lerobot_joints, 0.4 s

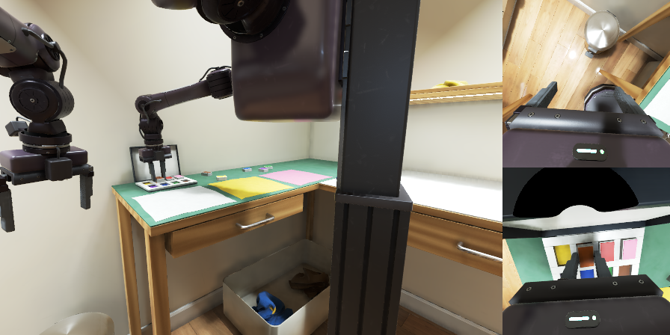R joints 83 5 -107 30 -76 5 138, 646 -167 833, 4 -11 -99, -35 -93 9, 30. L joints 62 67 -72 116 -80 -20 135, 434 281 872, 18 0 -98, 0 -100 0, 110. Torso joints 724. Base. Camera -93 490 1031, 43 -89 -17, -90 -44 0
{"right_j1.pos": 83.3, "right_j2.pos": 4.8, "right_j3.pos": -107.1, "right_j4.pos": 30.1, "right_j5.pos": -75.9, "right_j6.pos": 5.3, "right_j7.pos": 138.5, "right_grip.pos": 27, "left_j1.pos": 62.4, "left_j2.pos": 67.3, "left_j3.pos": -72.2, "left_j4.pos": 116.2, "left_j5.pos": -79.9, "left_j6.pos": -20.2, "left_j7.pos": 134.7, "left_grip.pos": 100, "t1.pos": 724.3, "forward.pos": 0.0, "left.pos": 0.0, "turn_left.pos": 0.0}

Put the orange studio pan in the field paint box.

{"right_j1.pos": 83.5, "right_j2.pos": 5.9, "right_j3.pos": -106.6, "right_j4.pos": 31.9, "right_j5.pos": -76.0, "right_j6.pos": 4.7, "right_j7.pos": 139.0, "right_grip.pos": 22, "left_j1.pos": 62.4, "left_j2.pos": 67.3, "left_j3.pos": -72.2, "left_j4.pos": 116.2, "left_j5.pos": -79.9, "left_j6.pos": -20.2, "left_j7.pos": 134.7, "left_grip.pos": 100, "t1.pos": 724.3, "forward.pos": 0.1, "left.pos": 0.0, "turn_left.pos": 0.0}
